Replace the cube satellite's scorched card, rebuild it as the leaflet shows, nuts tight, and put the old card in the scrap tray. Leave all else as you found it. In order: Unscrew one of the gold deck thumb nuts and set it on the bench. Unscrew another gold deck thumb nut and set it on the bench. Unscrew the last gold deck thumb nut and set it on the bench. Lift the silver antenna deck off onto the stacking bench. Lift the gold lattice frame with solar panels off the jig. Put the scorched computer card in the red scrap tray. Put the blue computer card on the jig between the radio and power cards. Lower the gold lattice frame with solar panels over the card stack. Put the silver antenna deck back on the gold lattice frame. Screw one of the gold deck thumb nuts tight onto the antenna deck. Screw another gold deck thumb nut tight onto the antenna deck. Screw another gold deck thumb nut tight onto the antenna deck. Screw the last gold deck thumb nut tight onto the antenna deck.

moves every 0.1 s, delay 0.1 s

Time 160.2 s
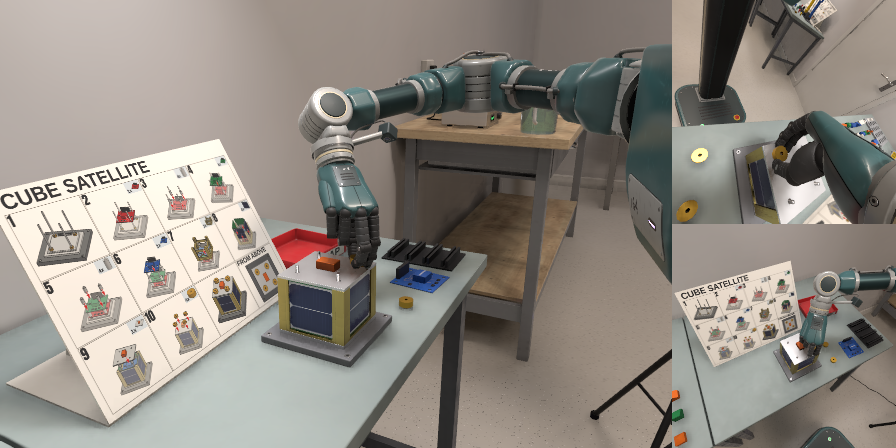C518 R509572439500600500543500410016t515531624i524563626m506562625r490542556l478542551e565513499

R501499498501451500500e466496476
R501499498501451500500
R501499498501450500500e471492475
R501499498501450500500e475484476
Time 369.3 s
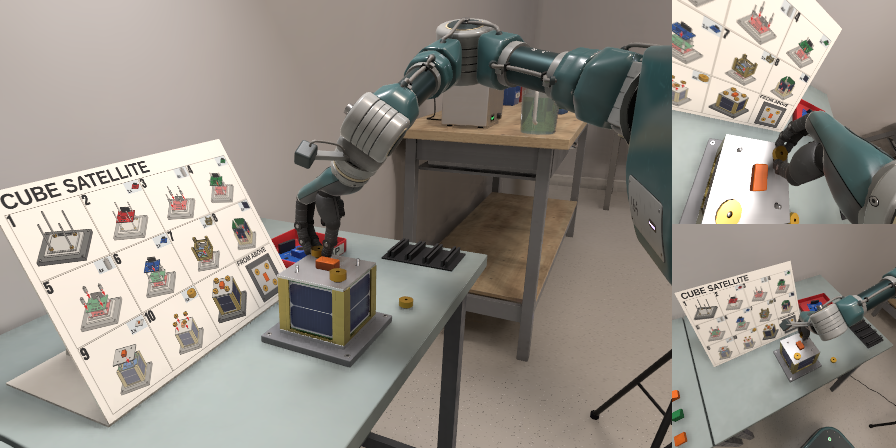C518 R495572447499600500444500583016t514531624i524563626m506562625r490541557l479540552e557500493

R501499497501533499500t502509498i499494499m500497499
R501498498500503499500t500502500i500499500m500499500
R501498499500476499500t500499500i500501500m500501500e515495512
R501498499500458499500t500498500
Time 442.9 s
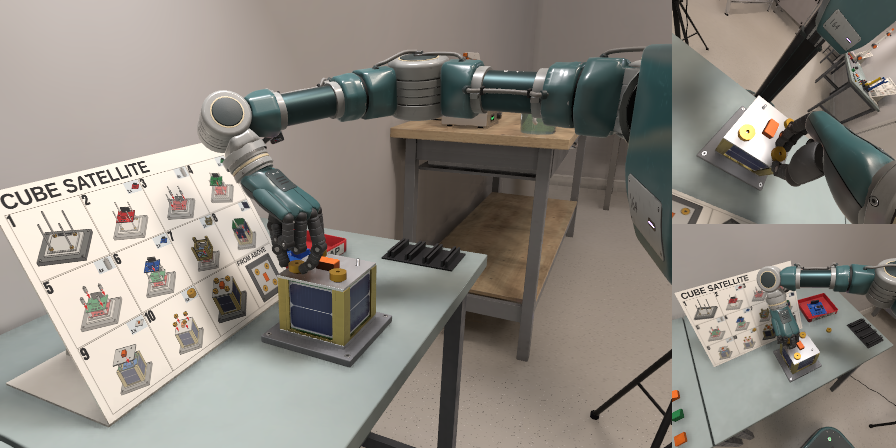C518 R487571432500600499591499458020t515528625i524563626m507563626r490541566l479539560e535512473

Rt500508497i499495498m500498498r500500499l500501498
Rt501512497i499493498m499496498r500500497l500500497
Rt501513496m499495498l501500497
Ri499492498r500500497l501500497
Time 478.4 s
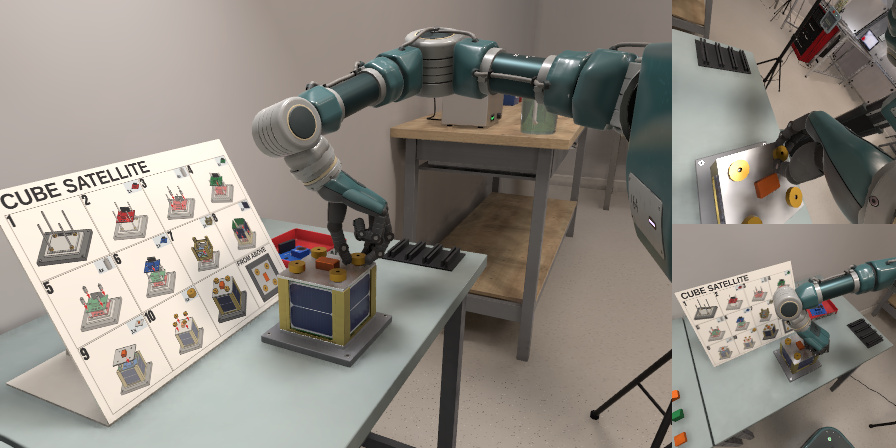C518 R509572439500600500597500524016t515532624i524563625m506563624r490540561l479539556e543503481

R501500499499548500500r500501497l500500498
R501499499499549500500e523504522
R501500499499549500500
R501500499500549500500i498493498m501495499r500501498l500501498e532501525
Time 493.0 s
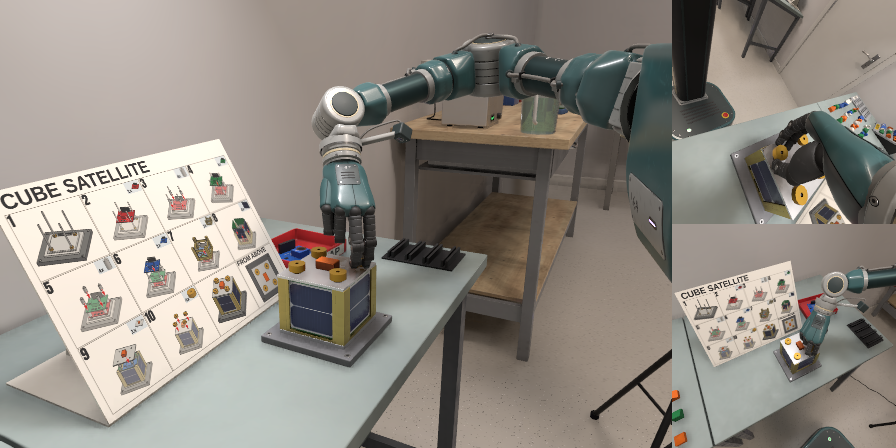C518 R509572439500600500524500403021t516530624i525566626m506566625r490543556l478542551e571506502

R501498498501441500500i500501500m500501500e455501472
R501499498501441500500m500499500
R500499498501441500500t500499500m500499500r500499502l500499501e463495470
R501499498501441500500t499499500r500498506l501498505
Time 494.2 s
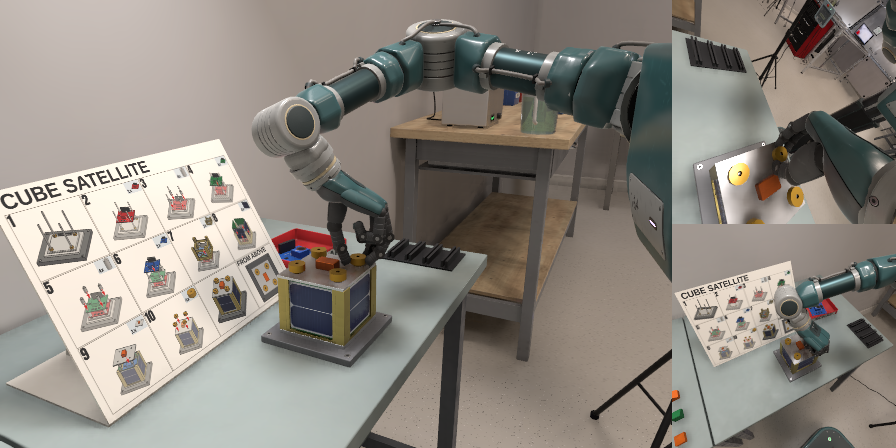C518 R509572439500600500598500518019t514529625i524563626m506564625r490541566l478539560e543501480

R501500500500548500500t502511496l501500497
R501500499500550500500t501507498i499496499m500495498r500500497l501500497
R501500499499550500500t502509498r500500497
R501500499499549501500t502511497i499495499m499494498r500500497l500500498
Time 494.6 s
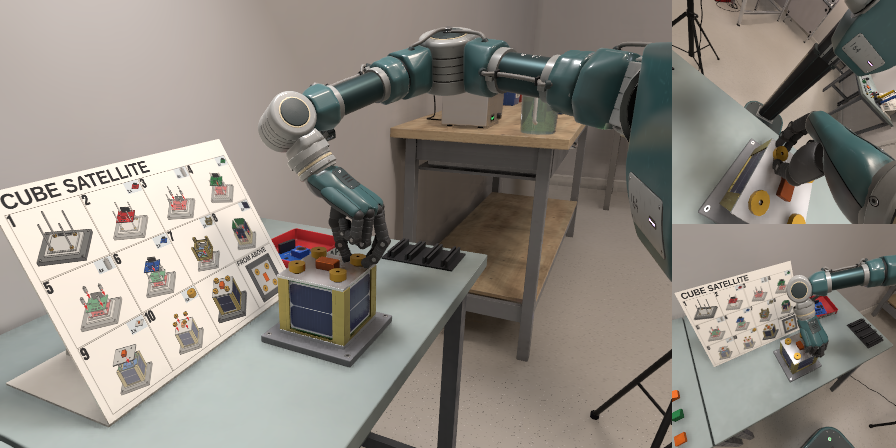C518 R509572439501600501588500453017t515531624i523563625m506564625r490541562l479540556e549503488

R501500500500549501500t501509497i499496498m499495498r500500497l500500498e535501525
R501500500500549500500t501510497i499495498l500500498
R500500499499549500500t501511497i499494498m500494498r500501497l500501498
R500500500499549500500l500501498e540498520
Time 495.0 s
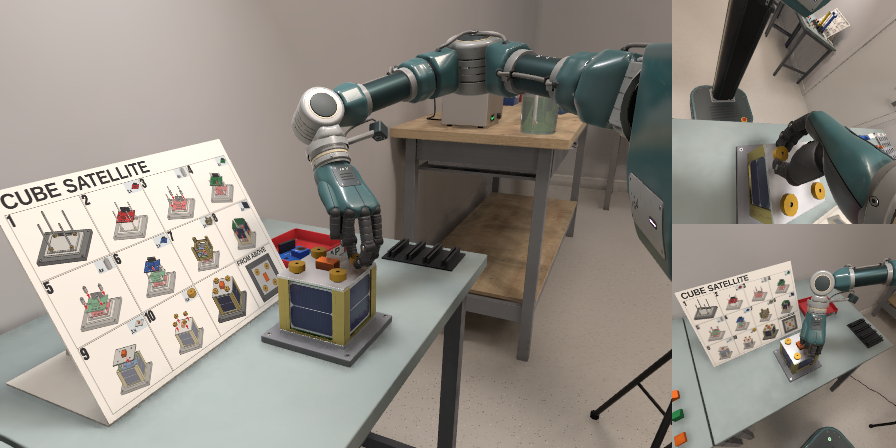C518 R510572439501600500539500408017t515531624i523563625m506564625r490540559l479540553e563504497

R501500500500547501500
R500500499500543501500t501509498i499494499r499501499l500501499
R500499499t500505499i500497499m500497499r500501500
R500499500500494500500t500501500i500500499m499500500r500500501l500500501
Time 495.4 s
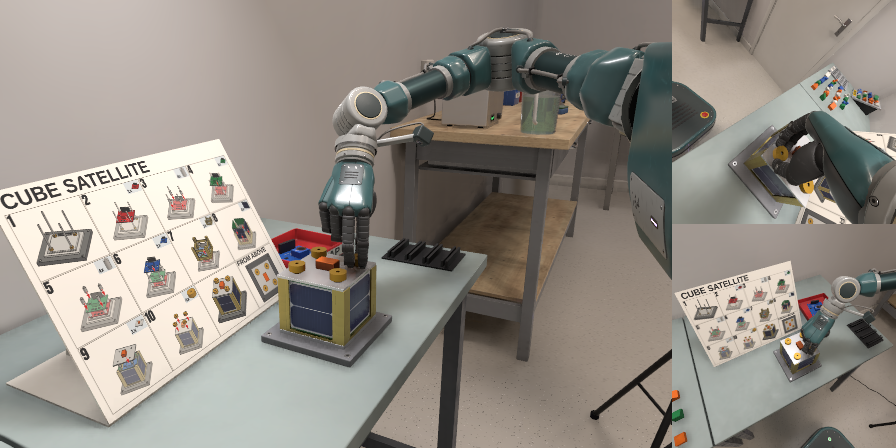C518 R510572439500600500478500403017t515531624i523563625m506564625r490542557l478541551e578503504

R499499500501467500500t500499500i500501500m500501500l500499501e475503491
R500499499501450500500t500498500i499501500m500501500r500499500
R501498498500443500500m500501500e454502478
R502498497500441500500
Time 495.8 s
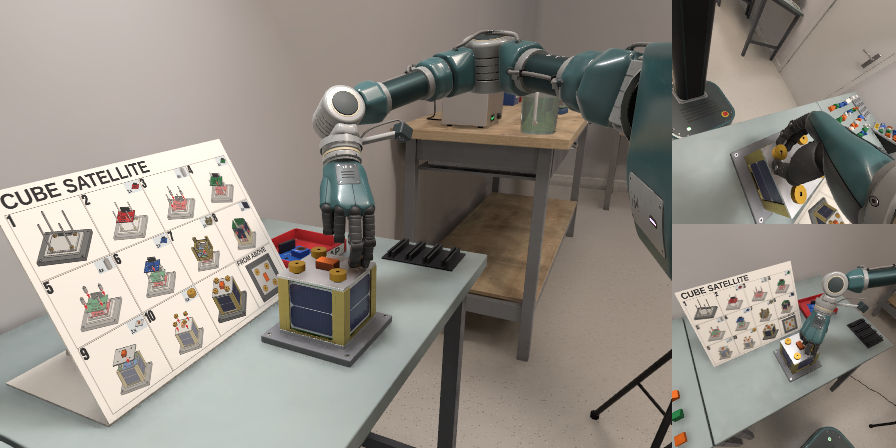C518 R509572439500600500524500403021t516530624i523567626m506566625r490541557l478540552e571504502

R501497498501441500500e454500471
R501498498501440500500e458498470
R500499498501440499500
R501499498501440499500e468497471
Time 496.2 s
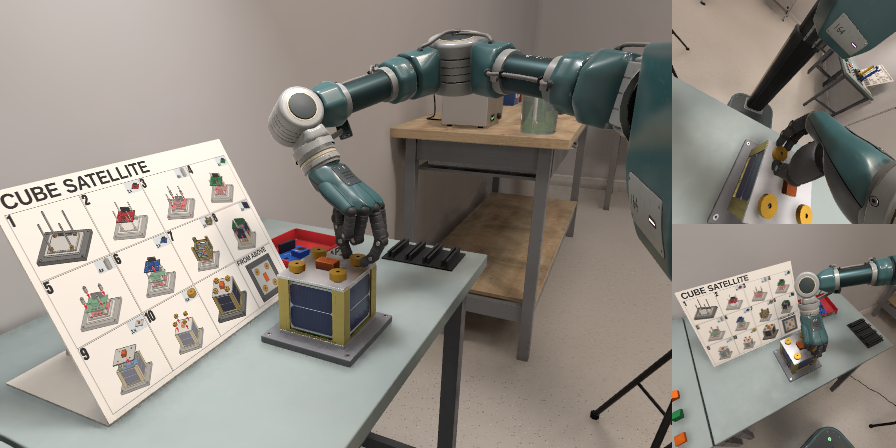C518 R509571439499600499587500452022t516529624i523566625m505566625r490541557l478540552e554504491

R501500498501445500500
R501500498501453500500e483494481
R501501498501465500500t499500500i501496500m501495500r500499509l501499507
R501501499501478500500
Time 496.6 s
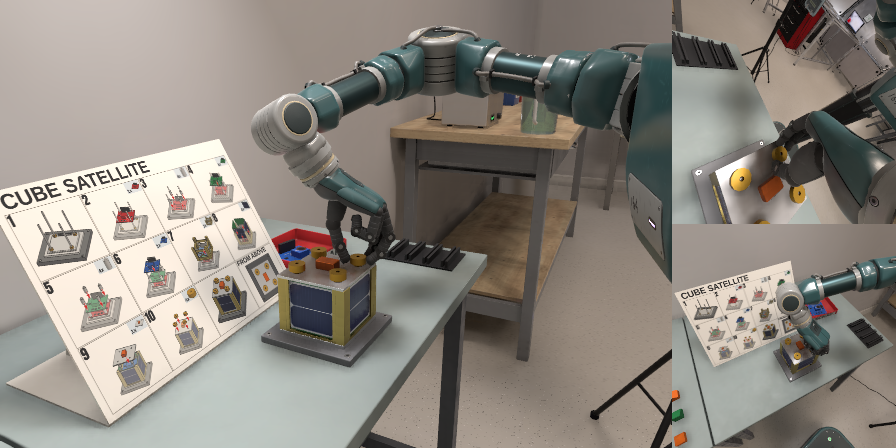C518 R509571439500600499598500521022t516529624i523565625m505566625r490541558l478540553e544503482

R501501499501489500500i501500500m501498500
Rt500505499i499499499m500499499r499501501
R500501499501499500500t501511498i499497499m500497498r500500498l500500498
Rt501510498r500500497
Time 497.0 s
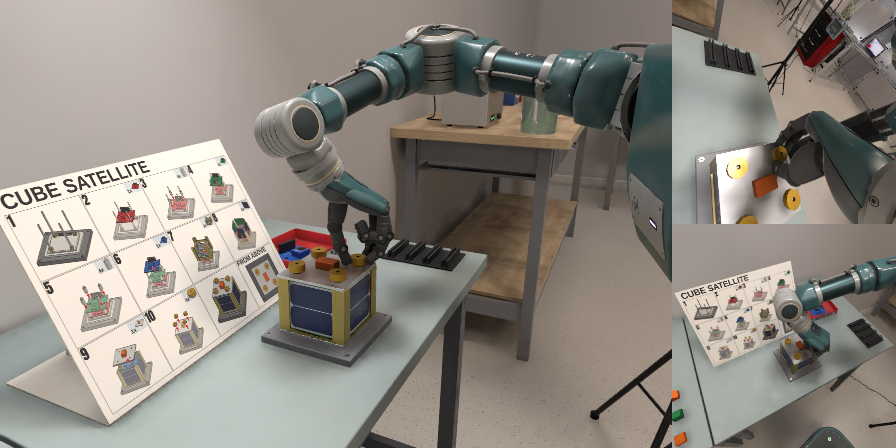C518 R509572439500600500594500535019t515530624i524564625m506563625r490540566l479539559e542502480

Ri499495499m500495498r500500497l501500497
R501500499500502500500t501510497i499494498m500494498r500500497
R501500499500514500500t501512496r500500497l501501498
R501500500500527500500t501510497i499495499r500500497l500500498e506504508
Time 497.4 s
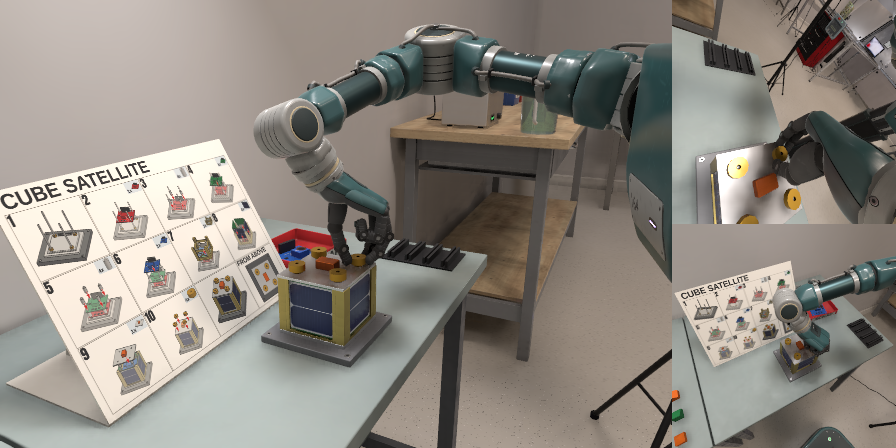C518 R509572439500600500594500533017t515531624i524563625m506563625r490540562l479539556e542502480

R501500500500539500500t501508498i499496499m500496499r500500497l500500498
R501500499500546500500t501510497m500495498r500501497l500500498e516503517
R501500499500549500500t502511497i499495499l500501498
R501500500500550500500t502513496i499495498m499494497l500501498e524503522
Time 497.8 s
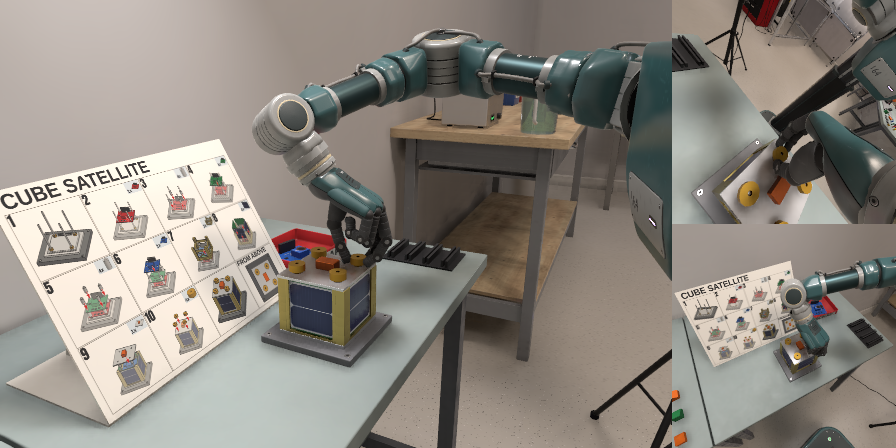C518 R509572439500600500598500478017t514531624i524563625m506563625r491540558l479540553e546504485

R501500500499550501500i499494498r499501499
R501500500499550501500m500494498l500501499e533501525
R501500499499550501500t503512497r500501499
R501500499500549500500
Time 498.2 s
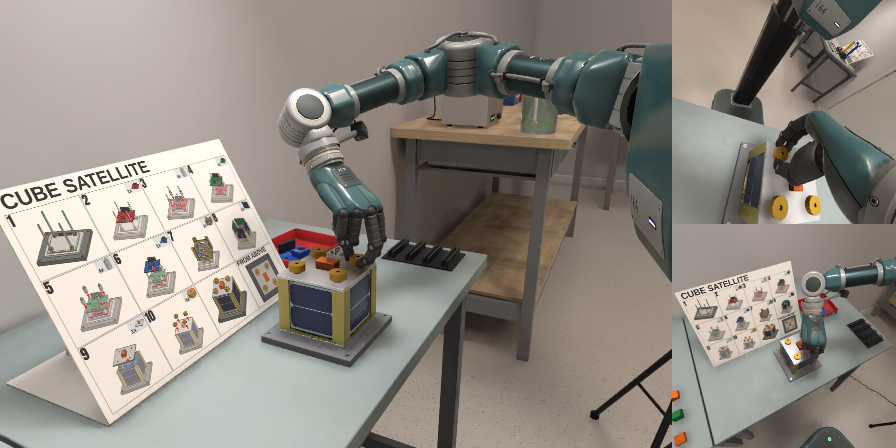C518 R510572439500600500561500421016t514532623i524563625m506563625r490541557l478541551e558505494

R501500500499549500500e539501521
R501500500499549500500r499501499
R501500500500545501500e537496515
R501500499500536501500t501508498i499495499m500495498r500501500
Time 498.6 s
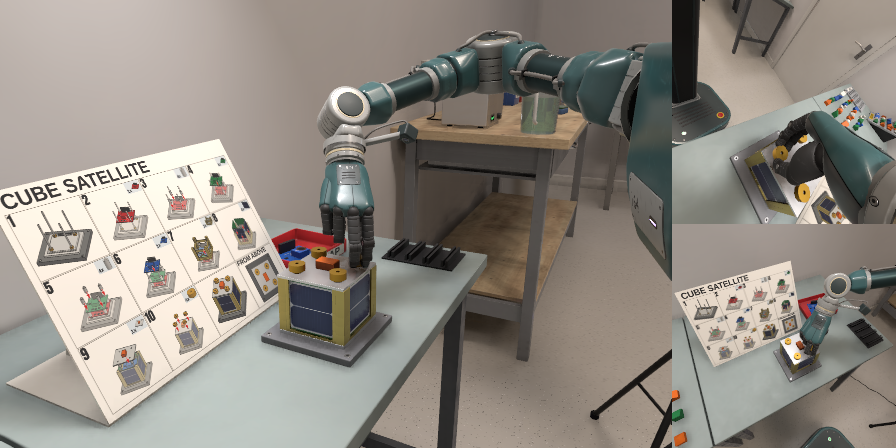C518 R510572439501600500498500400016t515532624i524563625m506564625r490542556l478542551e573504502

R500500499500509501500t500503499i500498499m500498499r501500500
R500500499500481501500t500499500i500501500m500501500e486503495
R500499499501458500500t500498500m500501500r500499500
R500498498501447500500t500498500i500501500m500502500e459502482
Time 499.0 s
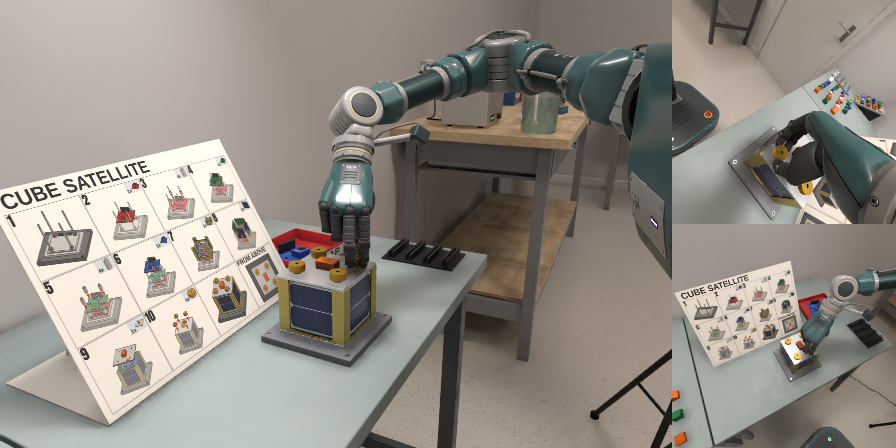C518 R510572439500600500496500400019t515531624i524565625m506565625r491542556l478542551e577504504

R501498498500442500500
R501497498500441500500t500499500e454501473
R501498498501440500500e456498470
R500498498501440500500
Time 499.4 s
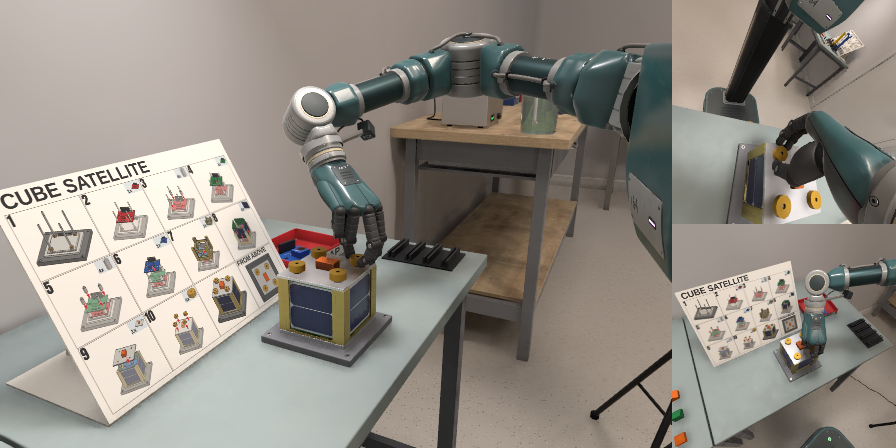C518 R510571439500600499569500427022t515529624i524566625m506567625r490542556l478542551e560505496

R500499498501441500500t500499500r500500502l500499501e466497471
R501500498501443500500
R501501498502449501500t500499500r500499502l500499503e480494479
R501501498502458500500t500501500i499498500m500498500r500499508l501498508
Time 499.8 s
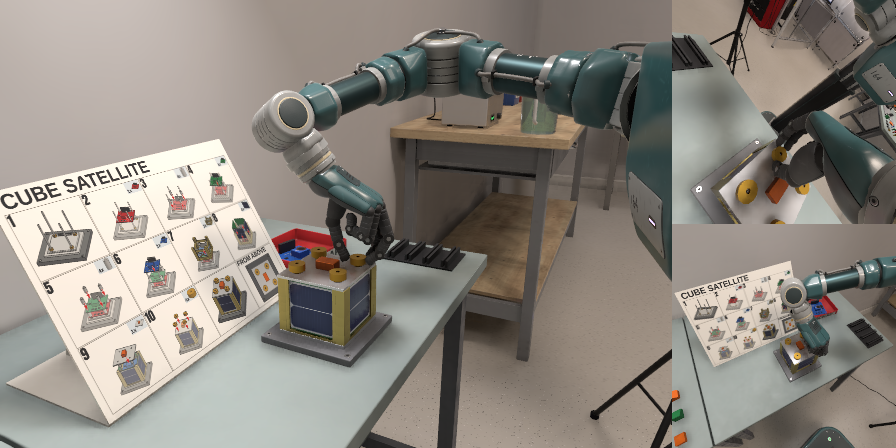C518 R509571439500600499600500499023t515528624i524566625m506567625r490542558l478541552e546504485

R501501499501472500500t500504500i499496500m500495500
R501501499501484500500i500496500
Rt500499500i500501500m501500500
R500500499500498500500t501505499i500498499m500499499l500500499
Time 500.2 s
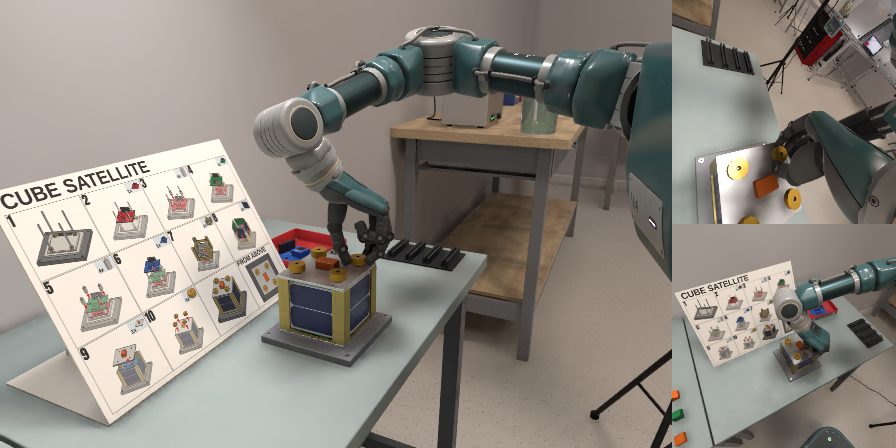C518 R509572439500600500594500534019t515529624i524563625m506563625r490541566l479539560e542503481

R500500499t502511497i499496498m500497498r500500497l500500497
Rt501507498i499497499m499498499l501500497
Rt501507498i499497499m500497499r500500497l501501497
R501500499501507500500t501508498i499496499r500500497l501501497e501499501
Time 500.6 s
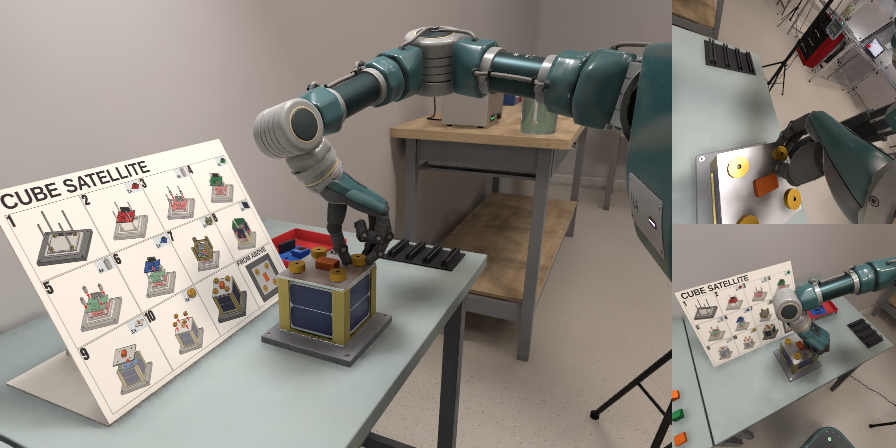C518 R509572439500600499594500535018t515530624i523564625m506563625r490541563l479539557e542503480

R501500499501520500500m500496499
R501499499500531500500r500500497l500500498
R501500500499537500500t502508498l500500498e512503513
R501500500500538500500r499501497l500500498
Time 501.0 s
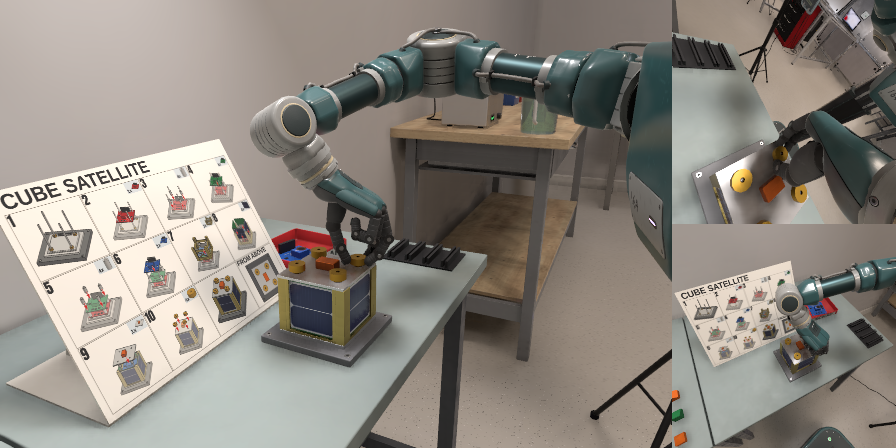C518 R509572439500600500600500506018t514530624i523563625m506563625r491541560l479540554e544504482

R501499499500539500500
R501500499500539500500t502511497i500495499m500495498l500501499
R501500500500539501500t502512497i500494499r500501498e523502520
R501500500500538501500t502510497i499495499l500501499
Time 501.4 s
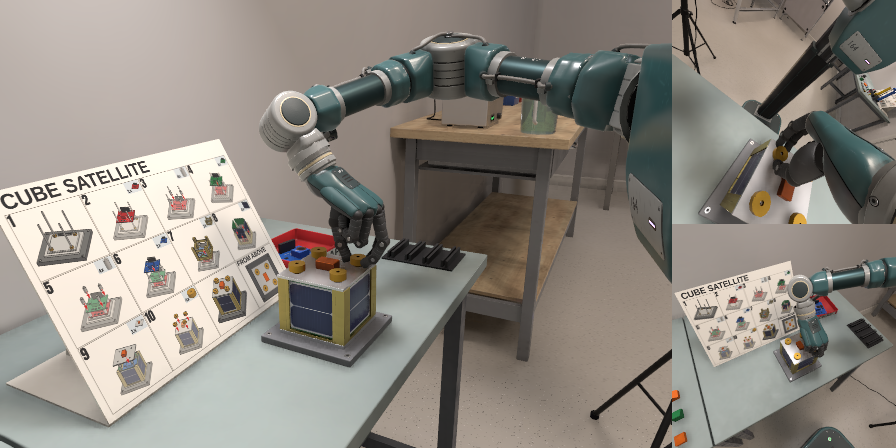C518 R509572439500600500588500453017t514531624i524563625m506563625r490541557l479540552e550505489

R501500500500538500500t503512497i499495499r500501499l500501499e524500518
R501500499499538500500i499494498m499494498r500501499
R501500499499538500500
R501500500499538501500e530499517
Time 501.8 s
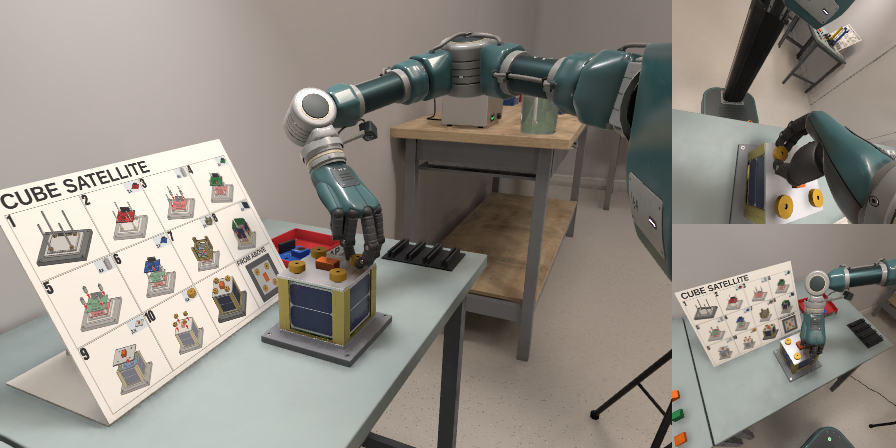C518 R509572439501600500552500415017t514531624i524563625m506563625r490543556l478542551e560505496

R501500500500538501500
R501500499500539501500
R501500499500539500500
R500500499500536500500e526495509
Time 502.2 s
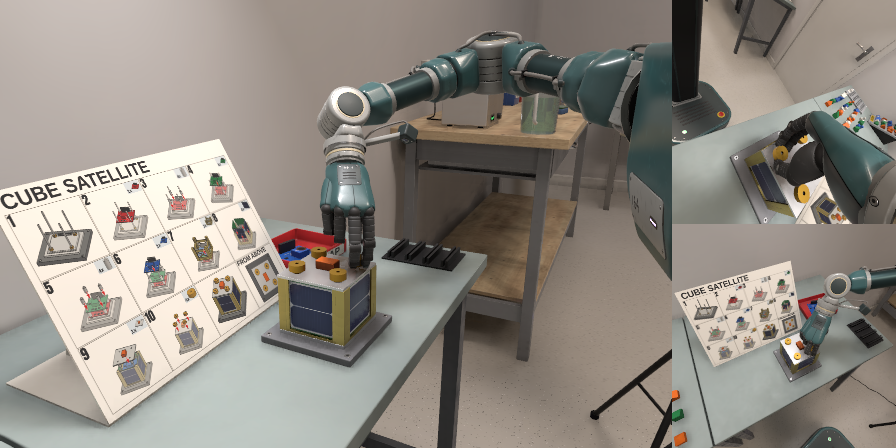C518 R510572439500600500501500400017t513531624i524563625m506564625r490543556l478542551e573504502

R500500499500530500500
R500499499499521501500
R500499499499511501500
Rt505511497m500493497
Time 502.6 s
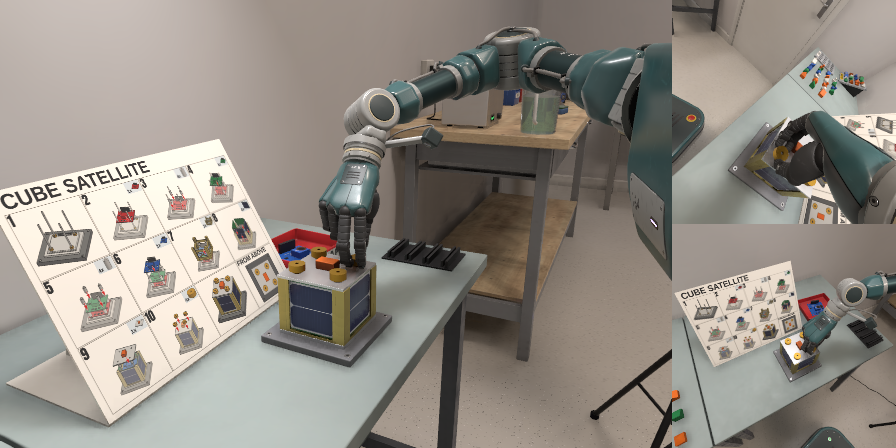C518 R510572439500600499464499407016t513532624i525562625m505563625r490543556l478542551e581503505

R500500499500500500500
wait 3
Rt506511497
Rt506510497m500494498
R500499499501497500500t502504499i499498499m500497499
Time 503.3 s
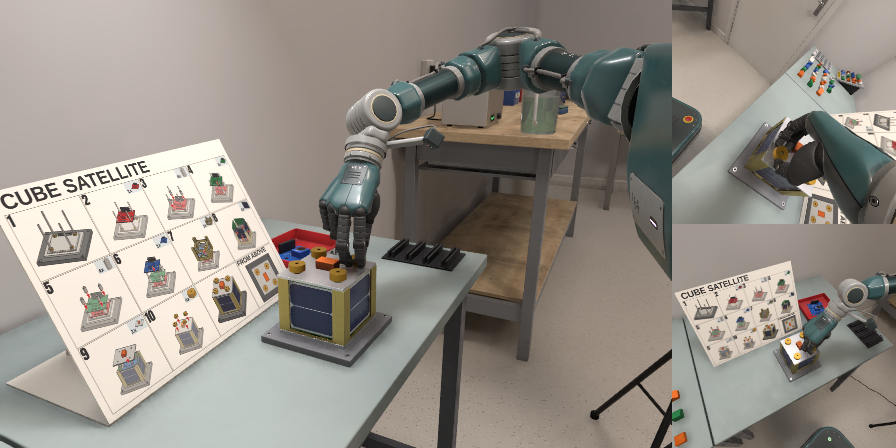C518 R510572439500600499464499407015t514532624i525562625m505563625r490543556l478542551e582503505

R500498498501493500500t499500500i500501500m500501500
R500498498501493500500t499499500i500501500
Rt499499500i500501500m500502500
Rt499498500i500502500m500502500
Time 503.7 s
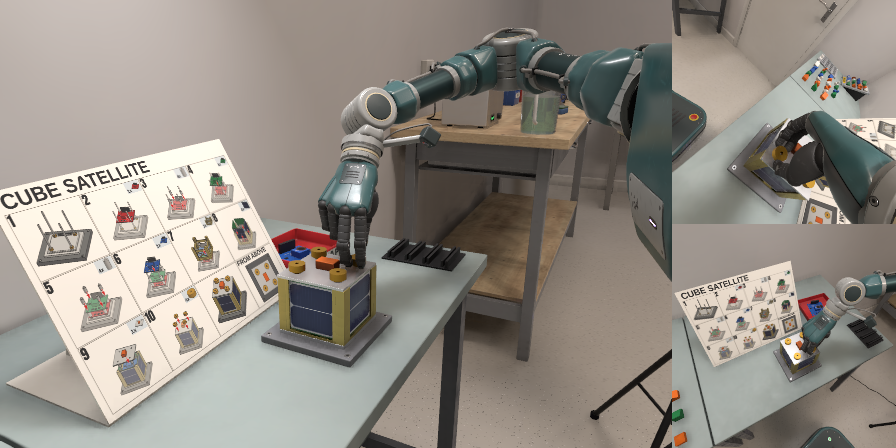C518 R510572439500600500470500405019t514530624i525564625m505564625r490543556l478542551e581503505

Ri500502500m500502500
hold
R501497499t501498500m500501500r500498502l500499501
R501487499i499501500r500498506l501498505
R503476500t502496500i499504500m501504500r500499504l500499504
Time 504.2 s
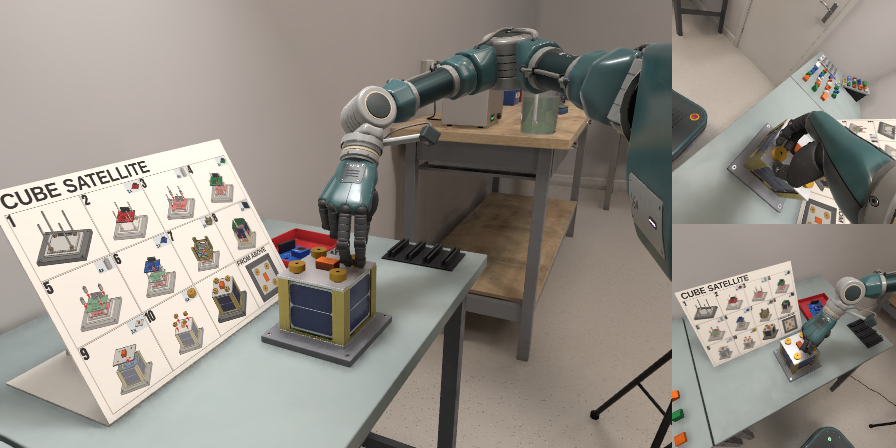C518 R510571439500600500470500404024t513528624i525566625m505567625r490541557l478541552e581503505

R507467504t501491500i499509500m501509500r500500503l500499503
R514464510t501486500i500514500m501514500r500501504l500500502e521492504
R520460517500499500500t500483500i500516500m500516500r500500504e529492505
R524459521t500485500i500513500m500513500l501500502
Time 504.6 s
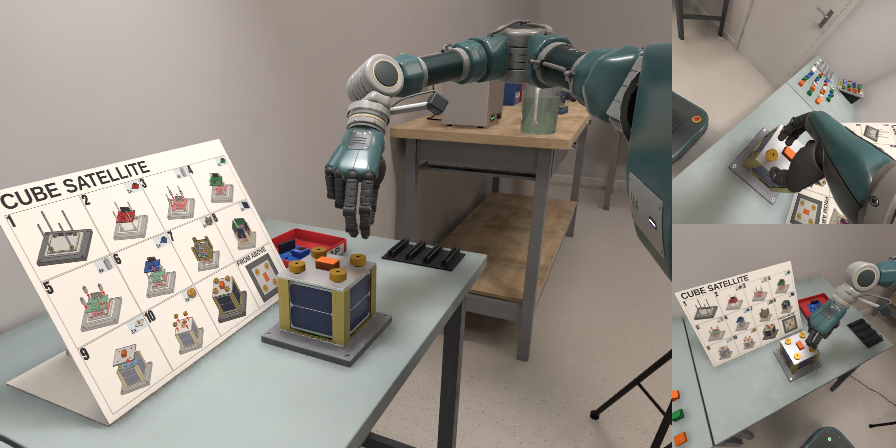C518 R513558442500600500470500404047t515516624i524579625m507579625r490541563l478540556e586500506

R527458524500498500500t500491500m500508500r500500502
R528460524r500500502l500500502
R527462524500498499500r500499501l500500502
R525468522
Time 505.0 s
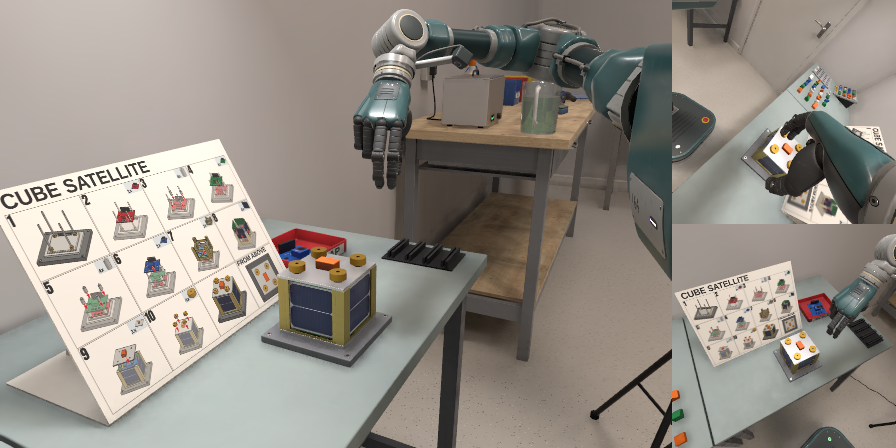C518 R524542452499600500472500404069t515504624i524589625m506589625r490541566l479540558e600500508

R519480517
R513491511
R507497505
hold
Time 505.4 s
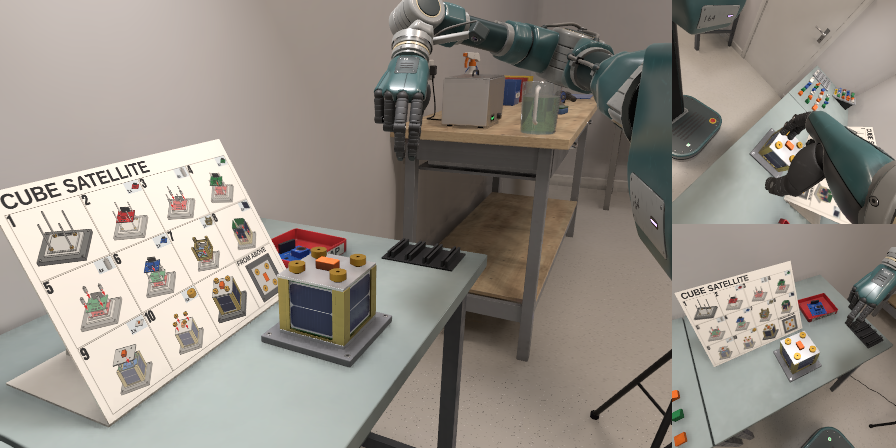C518 R531535459500600500473500404070t515504624i524589625m506589625r490540566l479539559e609503509

hold
hold
hold
hold
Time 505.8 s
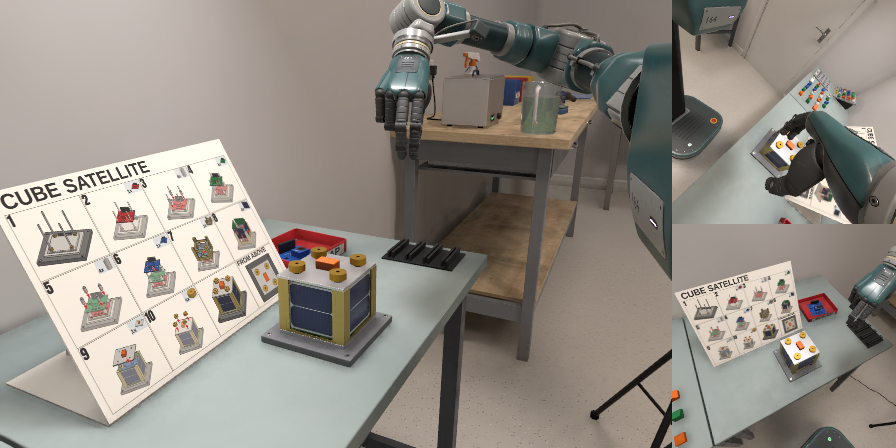C518 R531534459500600500473500404070t515504624i524589625m506589625r490540566l479539559e609503509

hold
hold
hold
hold
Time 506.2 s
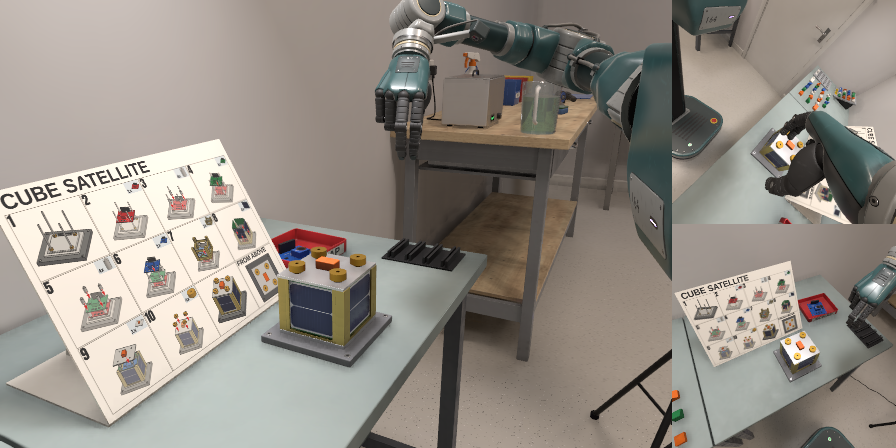C518 R531534459500600500473500404070t515504624i524589625m506589625r490540566l479539559e609503509

done
